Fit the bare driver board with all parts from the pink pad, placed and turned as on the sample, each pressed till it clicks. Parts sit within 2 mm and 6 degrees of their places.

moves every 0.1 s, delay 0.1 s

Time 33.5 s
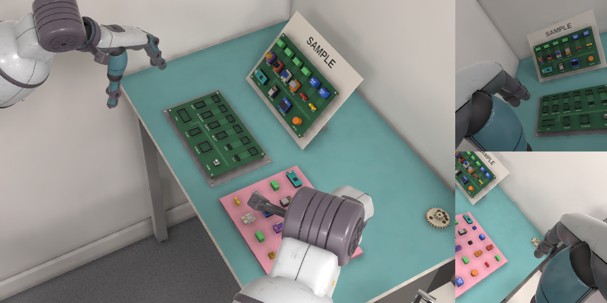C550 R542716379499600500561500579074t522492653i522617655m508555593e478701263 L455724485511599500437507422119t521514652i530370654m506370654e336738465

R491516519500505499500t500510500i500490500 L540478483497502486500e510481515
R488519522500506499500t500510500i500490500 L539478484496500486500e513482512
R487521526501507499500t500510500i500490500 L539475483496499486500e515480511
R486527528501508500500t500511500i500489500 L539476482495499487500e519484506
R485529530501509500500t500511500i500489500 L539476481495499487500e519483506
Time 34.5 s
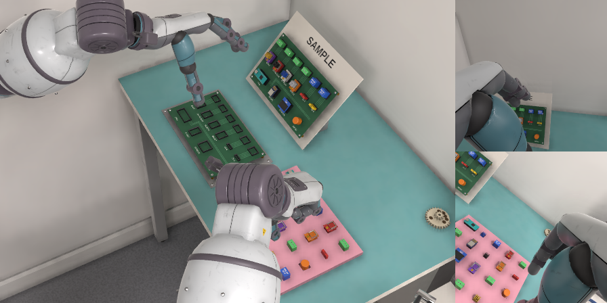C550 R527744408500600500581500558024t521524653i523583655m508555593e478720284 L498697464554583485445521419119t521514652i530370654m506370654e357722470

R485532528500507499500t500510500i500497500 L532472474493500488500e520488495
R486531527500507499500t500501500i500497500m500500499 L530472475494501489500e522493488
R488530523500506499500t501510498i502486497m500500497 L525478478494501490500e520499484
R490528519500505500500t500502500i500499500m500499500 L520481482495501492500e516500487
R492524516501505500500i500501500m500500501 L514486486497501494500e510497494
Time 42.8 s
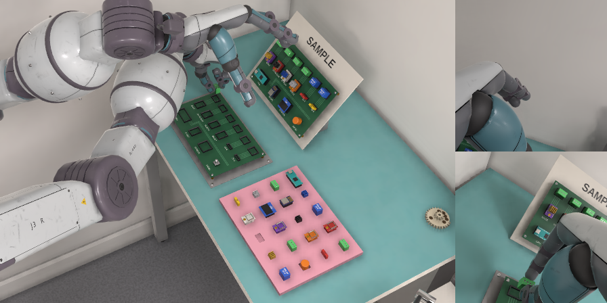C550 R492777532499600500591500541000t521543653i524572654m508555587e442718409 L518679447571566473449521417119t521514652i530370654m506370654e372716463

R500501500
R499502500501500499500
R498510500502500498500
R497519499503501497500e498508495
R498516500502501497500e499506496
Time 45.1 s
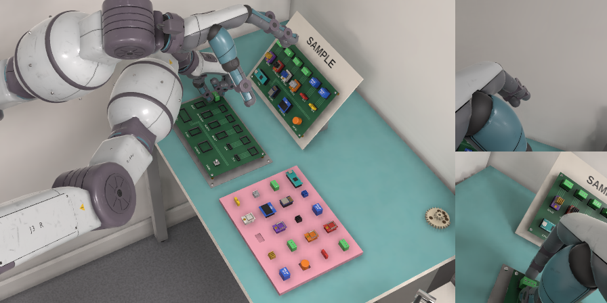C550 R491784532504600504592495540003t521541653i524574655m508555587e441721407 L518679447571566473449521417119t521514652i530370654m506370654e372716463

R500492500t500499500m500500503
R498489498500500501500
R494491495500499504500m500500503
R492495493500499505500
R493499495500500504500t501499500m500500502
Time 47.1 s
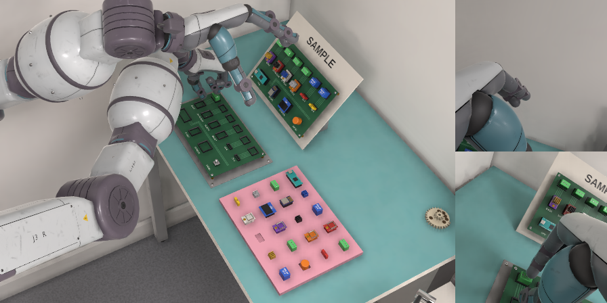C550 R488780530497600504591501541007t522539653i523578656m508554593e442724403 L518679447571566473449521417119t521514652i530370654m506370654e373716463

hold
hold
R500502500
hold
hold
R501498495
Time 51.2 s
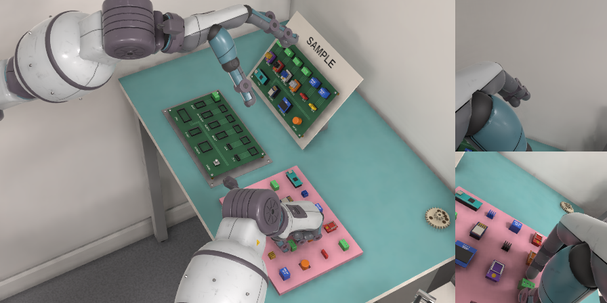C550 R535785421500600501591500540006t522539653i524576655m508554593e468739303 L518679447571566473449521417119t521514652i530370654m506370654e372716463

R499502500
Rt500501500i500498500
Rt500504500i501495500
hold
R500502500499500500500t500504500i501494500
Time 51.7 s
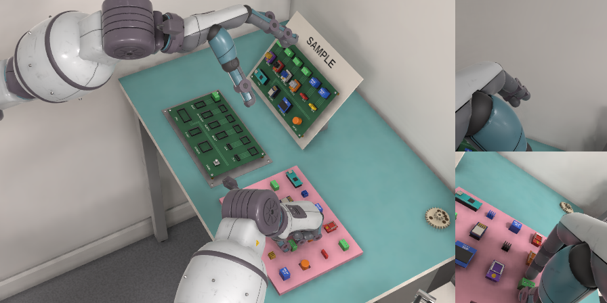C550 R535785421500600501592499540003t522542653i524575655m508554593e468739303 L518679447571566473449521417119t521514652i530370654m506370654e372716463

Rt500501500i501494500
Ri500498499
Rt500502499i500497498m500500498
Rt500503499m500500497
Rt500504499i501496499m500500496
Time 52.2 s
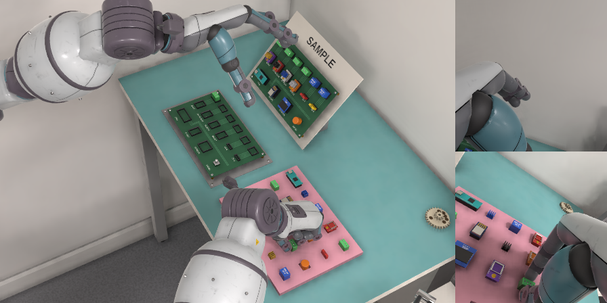C550 R535785421500600501592499540000t522542653i524572655m508555591e468739303 L518679447571566473449521417119t521514652i530370654m506370654e372716463

hold
hold
R500501500
R499499500
R499498500
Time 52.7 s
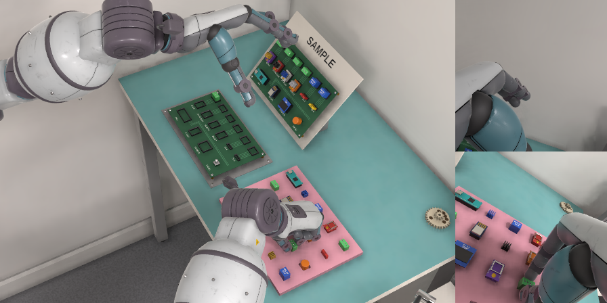C550 R535785421500600501592500540000t521543653i524572655m509555588e468739303 L518679447571566473449521417119t521514652i530370654m506370654e372716463

R500496500
R501493500
R500491500
R498490504
R496489510
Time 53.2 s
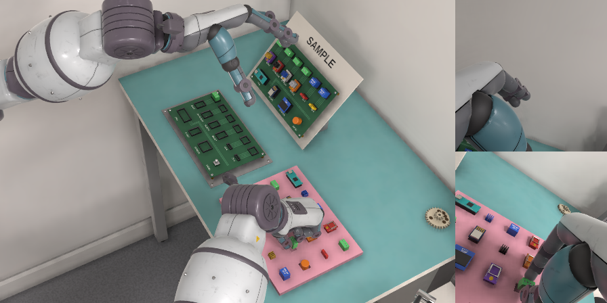C550 R534781421500600500592500540000t521543653i525571655m509555588e469738303 L518679447571566473449521417119t521514652i530370654m506370654e372716463

R493490519
R490493528
R486496538
R483496546e498505541
R482496549e498504544
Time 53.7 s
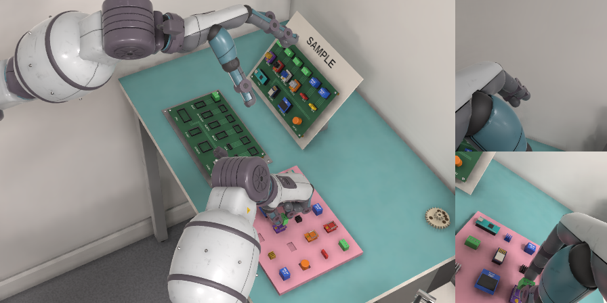C550 R529777436500600501591500540000t521543653i525571655m509555588e469740315 L518679447571566473449521417119t521514652i530370654m506370654e372716463

R482496549e495503545
R481499548
R482497549
R481500548
R481501548
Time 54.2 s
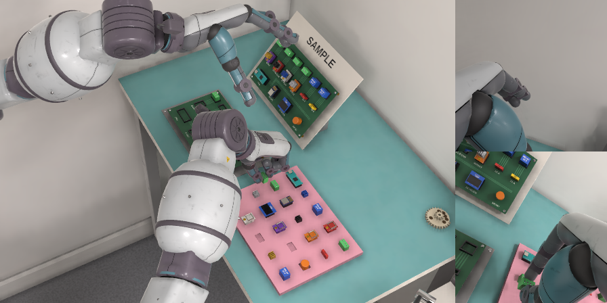C550 R519776463499600500591501540000t521543653i525571655m509555588e466741340 L518679447571566473449521417119t521514652i530370654m506370654e372716463

R482499549
R482499548e491493543
R482500548e490491543
R482500548e488490543
R482498549e486487544
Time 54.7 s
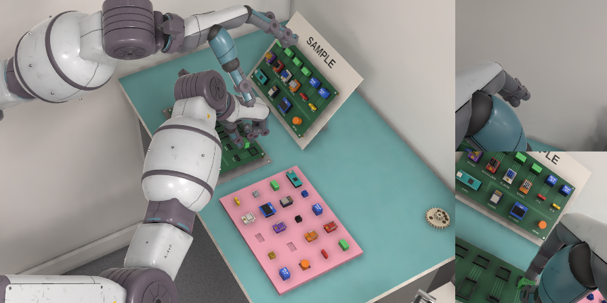C550 R509777490499600500592501540000t521543653i525571655m509555588e460738365 L518679447571566473449521417119t521514652i530370654m506370654e372716463

R482499548
R482501547
R483502545
R485503538
R489504530
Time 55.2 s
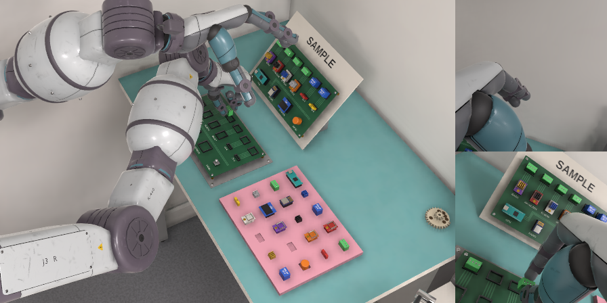C550 R500777515499600500592501540000t521543653i525571655m509554588e452729390 L518679447571566473449521417119t521514652i530370654m506370654e372716463

R493507520
R496507512
R498505504
hold
hold
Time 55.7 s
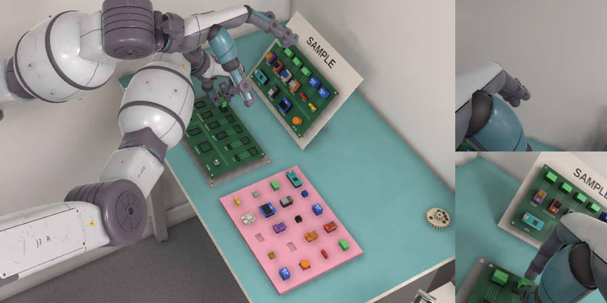C550 R496780523499600500592501540000t521543653i525571655m509554588e446724400 L518679447571566473449521417119t521514652i530370654m506370654e372716463

R500503499503501496500
R499506499505502493500
R498508499503502494500
R499505501
R500504501
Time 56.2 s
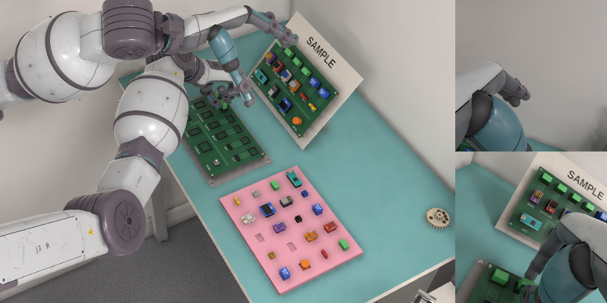C550 R496782523507600504592492538000t521543653i525571655m509555588e445728397 L518679447571566473449521417119t521514652i530370654m506370654e372716463

R500505499
R500504499
R500502500
R500502500
hold
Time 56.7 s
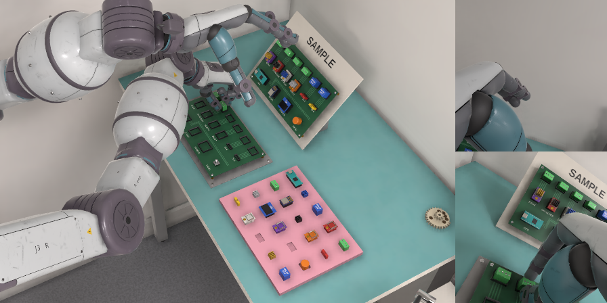C550 R496783523507600504592492538000t521543653i525571655m509555588e445728398 L518679447571566473449521417119t521514652i530370654m506370654e372716463

hold
hold
Rt501503500i500498500m500500499
Rt500501500i500499500
R500500500t500499500i500500499m500500501
Ri500500499m500500501
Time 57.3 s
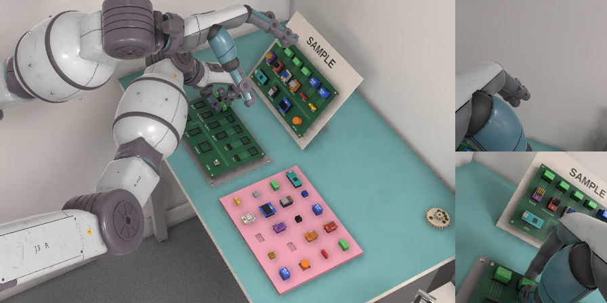C550 R496784523507600504592492538000t521543653i524572655m509555588e445728398 L518679447571566473449521417119t521514652i530370654m506370654e372716463

Rt500499500i500501500
Ri500502500
Rt500497500i500503500
Rt500498500i500502500
Ri499503500m500500501
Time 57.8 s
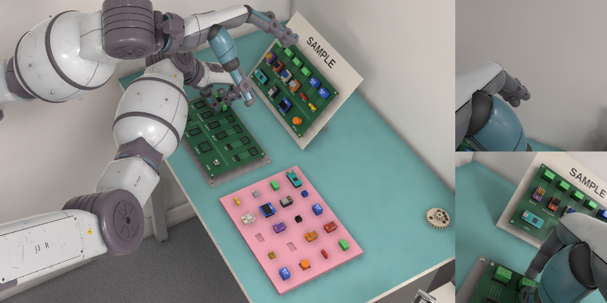C550 R496784523507600504592492538003t521541653i524574655m509555589e445728398 L518679447571566473449521417119t521514652i530370654m506370654e372716463

Rm500500502
R500499500m500500503
R500494500
R499490499500500501500m500500502
R495490497500500504500
R492493495500499507500m500500501e505501495
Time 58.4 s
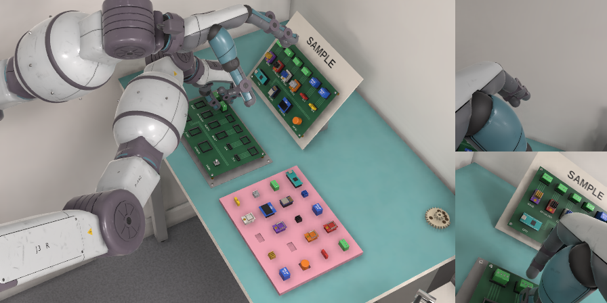C550 R496781523506600504592492538006t521539653i524577655m509554592e445728397 L518679447571566473449521417119t521514652i530370654m506370654e372716463

R492497495500499507500
R494500496500499506500
R497503498
R500504500
R500508501
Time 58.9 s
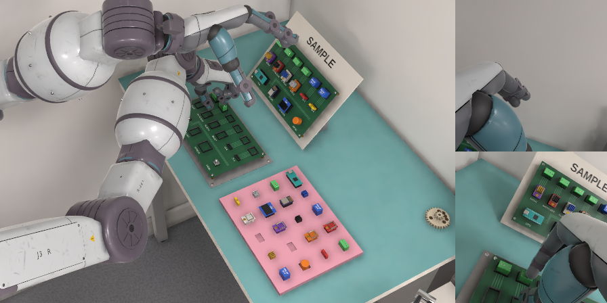C550 R492780521496600505592502539006t521539653i524577655m509554593e447729395 L518679447571566473449521417119t521514652i530370654m506370654e372716463

R500514500
R499515499
hold
hold
R499512500i499502501
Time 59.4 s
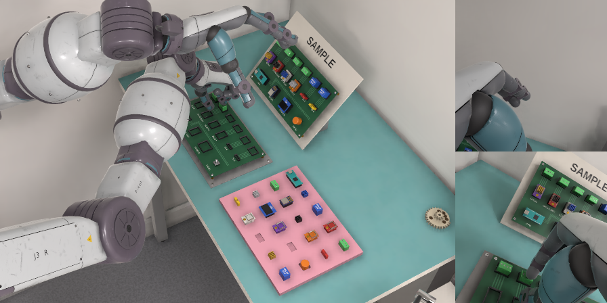C550 R493781521498600506592500539006t521539653i524576654m509554593e446729395 L517679446571566473449521417119t521514652i530370654m506370654e372716463

R499503499
R499495499i499503502
R501494500
hold
Ri500499499
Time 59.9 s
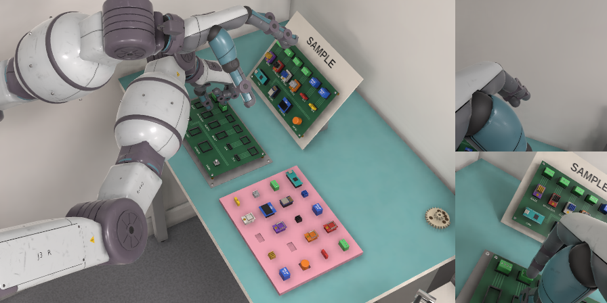C550 R492780521497600505592501539007t521539653i523579656m509554593e446730395 L518680447571566473449521417119t521514652i530370654m506370654e372716463

Ri500498499
hold
R500501501
R501500499
R503497494
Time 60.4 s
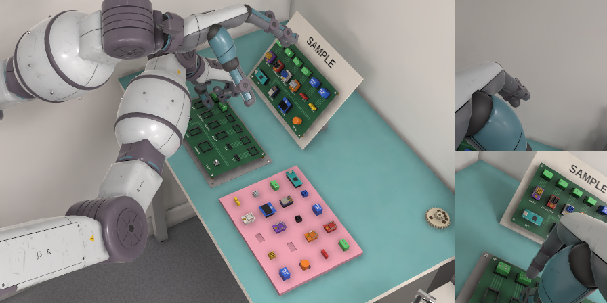C550 R492779521496600505592502539006t521539653i523577655m509554593e446729395 L518679447571566473449521417119t521514652i530370654m506370654e372716463

R507496487
R512497480
R516499472499500500500
R521500464e518510469
R523500461499500500500
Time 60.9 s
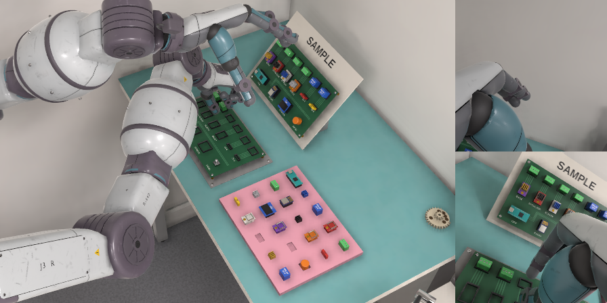C550 R498777513497600504592501539006t521539653i523577655m509554593e450732388 L518679447571566473449521417119t521514652i530370654m506370654e372716463

R524500459
R524501458498500500500
R525501459
R524501460
R524501459499500500500e515503464
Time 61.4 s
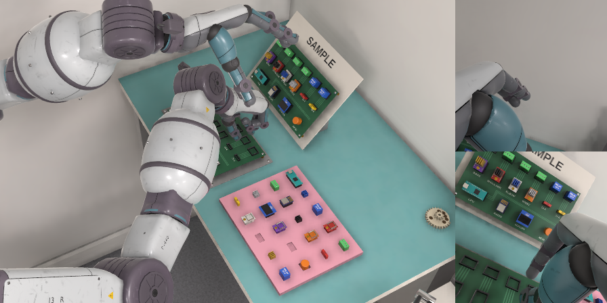C550 R511776490498600503592501539006t521539653i523577655m509554593e459738368 L518679447571566473449521417119t521514652i530370654m506370654e372716463

R524502459e515502464
R524503460498500500500e513502466
R520506464498500500500e510502470
R517505471e507501475
R513505480e504500482
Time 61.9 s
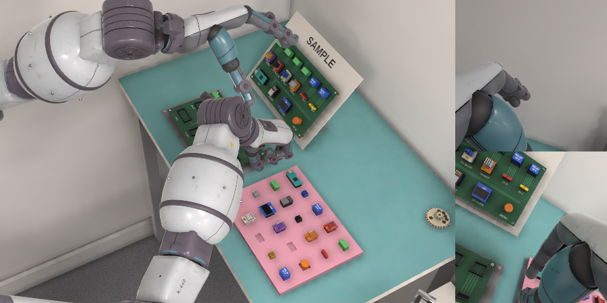C550 R523778468499600501592501539006t521539653i523577655m509554593e466740349 L518680447570566473449521417119t521514652i530370654m506370654e372716463

R508509486e502501488
R504508492
R502504497
hold
hold
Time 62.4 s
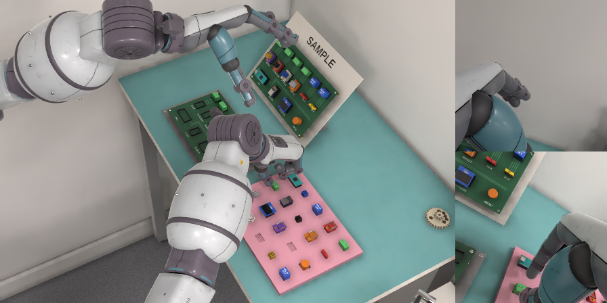C550 R527780462499600501592501539006t521539653i523577655m509554593e467740343 L518679447571566473449521417119t521514652i530370654m506370654e372716463

hold
R499507500500501499500
R499513500
R499514500
R500510500
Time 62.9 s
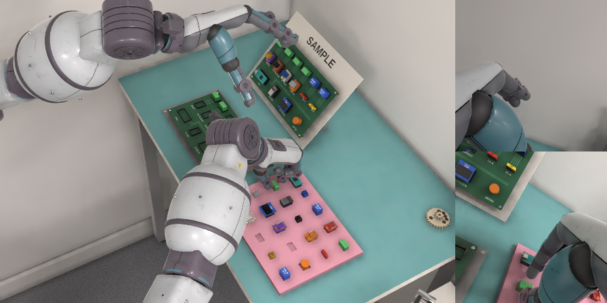C550 R527784461500600501592500538006t521539653i523577655m509554593e466741343 L518679447571566473449521417119t521514652i530370654m506370654e372716463

hold
R499503500
Rt500502500i500498500
Rt501505500i501495500
R500503500499500500500i501494500
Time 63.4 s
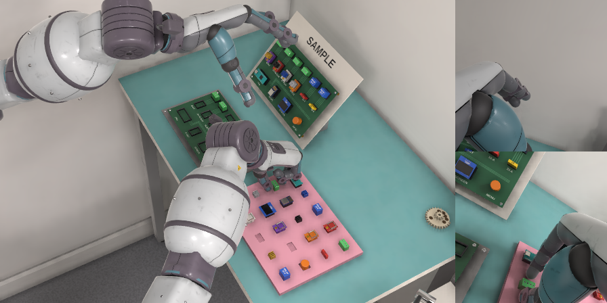C550 R527785461500600501592500538005t521540653i523577655m509554593e466741343 L518679447571566473449521417119t521514652i530370654m506370654e372716463

Rt500505500i501493500
Rt500502500i501492499
Rt500502499i501495498
Rt500503499m500500497
Rt500503499m500500496
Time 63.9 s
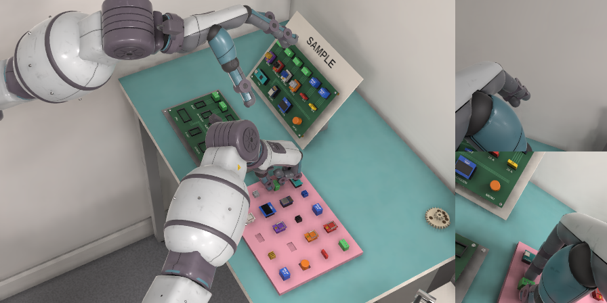C550 R527785461500600500592500538000t521543653i524572655m509554593e466741343 L518679447571566473449521417119t521514652i530370654m506370654e372716463

Rm500500496
hold
hold
R500501500
R500500500
R500498500
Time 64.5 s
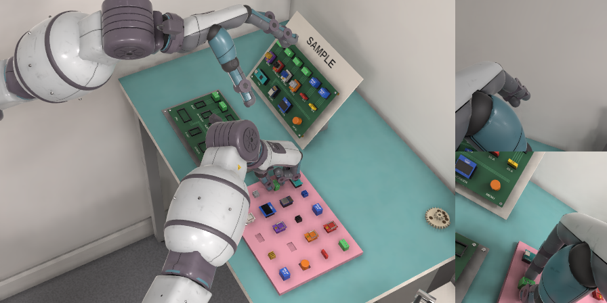C550 R527785461500600500592500538000t521543653i524572655m509555588e466741343 L518679447571566473449521417119t521514652i530370654m506370654e372716463

R500496500
R500493501m500500499
R499491501t501503499
R497489504
R496489509
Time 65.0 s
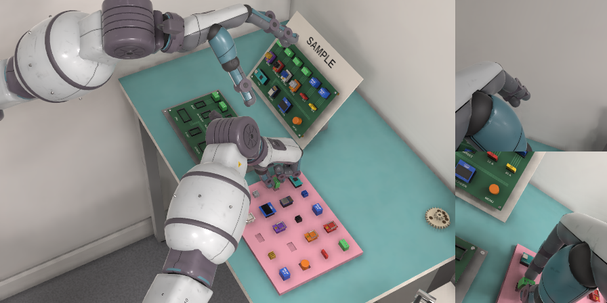C550 R527782462500600500592500538000t521543653i524572655m509555587e466741343 L518679447571566473449521417119t521514652i530370654m506370654e372716463

R492490517
R488493524
R484495533e495495529
R480496541e493494535
R479496544e490493539
